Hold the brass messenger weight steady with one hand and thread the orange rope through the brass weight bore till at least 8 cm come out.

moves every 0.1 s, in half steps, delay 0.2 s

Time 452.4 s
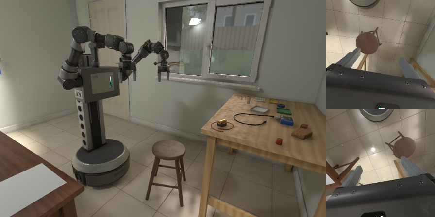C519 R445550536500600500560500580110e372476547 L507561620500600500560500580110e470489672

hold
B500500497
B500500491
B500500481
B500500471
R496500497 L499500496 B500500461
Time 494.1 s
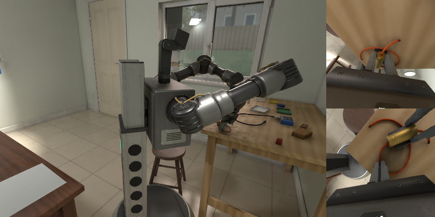C519 R596611486486593534593500536004e616517407 L609606508468592478557500418025e574519549

R488490520494568499500
R492492521494568499500
R496492522494568501500
R500492522494568501500
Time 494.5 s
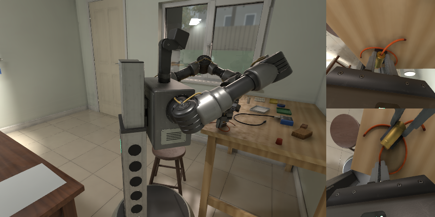C519 R593609490502594533600500492004e612511416 L609606508468592478557500418025e574519549

R502492523496568501500e461478562
R504494521496566501500e461482560
R506496521495568503500e464490555
R509496518495560503500e472498546
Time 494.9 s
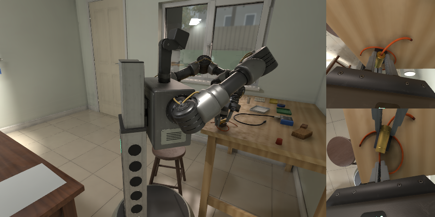C519 R593607494515596525585500448004e605507429 L609606508468592478557500418025e574519549

R508498514497548504500e480500535
R505498507498532502500e488500522
hold
R500500500
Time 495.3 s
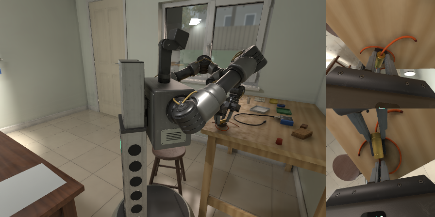C519 R594606498521597516560500420004e599506438 L609606508468592478557500418025e574519549

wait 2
R500500500500500500540 L500500500500500500535
R500500500500500500540
R500500500500500500540
R500500500500500500535
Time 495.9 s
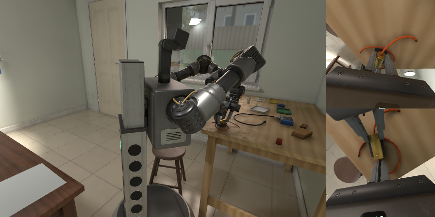C519 R594606498521597514557500418004e598506439 L609606508468592478557500418025e574519549

hold
hold
hold
hold
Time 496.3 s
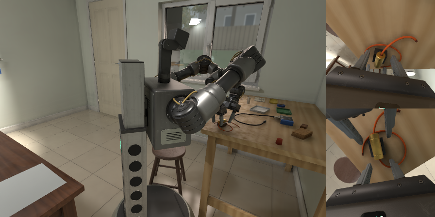C519 R594607498521597514557500418050e598506439 L609606508468592478557500418060e574519549

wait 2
R498490500 L502492502
R494476497 L507478505
R491454494 L513458508
R487436492 L516436511
R487422492 L518424511
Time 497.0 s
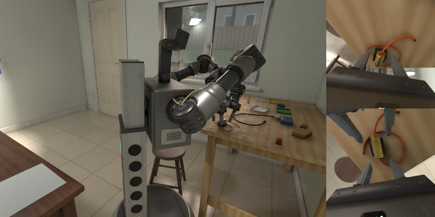C519 R594604498521597514557500418050e598505439 L610604509468592478557500418060e574518549

R488418490 L520420512
R489426492 L516430511
R491442494e476462475 L513444508
R494462497 L507464505
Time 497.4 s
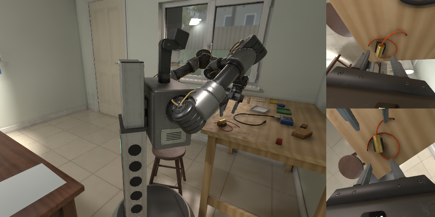C519 R591589496522597515557500418050e594496433 L613589511468592478557500418060e572510543

L504484503
R500496500
hold
hold
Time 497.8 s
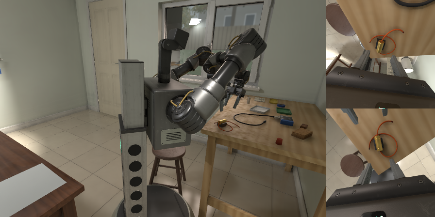C519 R590582495522597515557500418050e590491429 L615583512468592478557500418060e570505538

hold
hold
L498500500
hold
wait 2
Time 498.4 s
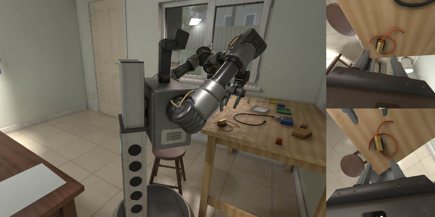C519 R590582495521597514557500418050e591491429 L615583512468592478557500418060e570505538

hold
hold
hold
hold
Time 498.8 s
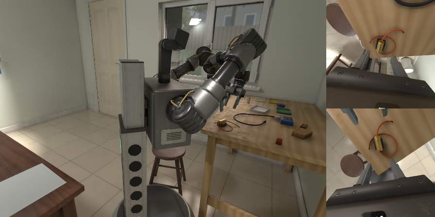C519 R590582495521597514557500418050e591491429 L615583512468592478557500418060e570505538

hold
hold
hold
hold
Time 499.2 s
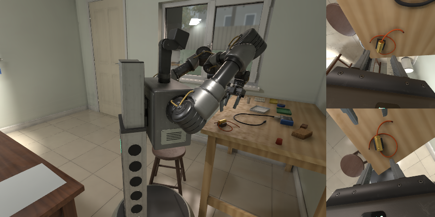C519 R590582495521597514557500418050e591491429 L615583512468592478557500418060e570505538

done
